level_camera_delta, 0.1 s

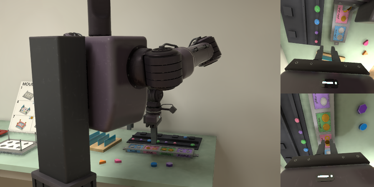R 57 438 1247, 1 100 0, -27 0 -96, 16. L -52 400 1335, 0 100 0, -27 0 -96, 26. Base. Camera 497, 0 18 98, 100 1 0

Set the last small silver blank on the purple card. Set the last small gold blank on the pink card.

R500513500500500500496 L500500500 B500500500
